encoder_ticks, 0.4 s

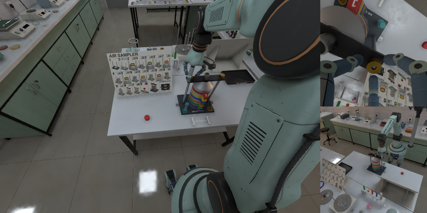R joints 8 13 93 2 66 -91, 473 -63 266, 1 0 -100, 13 99 1, 41, tips 0 -29 147, 25 14 146, -25 14 146. Torso joints 271. Base. Head -12 56. Camera 43 195 679, 55 -12 -83, -21 -98 0
2139,2196,3104,2066,2795,1010,41,0,-29,147,25,14,146,-25,14,146,271,0,0,2048,1911,2685

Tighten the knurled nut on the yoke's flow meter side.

2139,2194,3108,2066,2791,428,32,0,-24,147,21,12,146,-21,12,146,271,0,0,2048,1911,2685
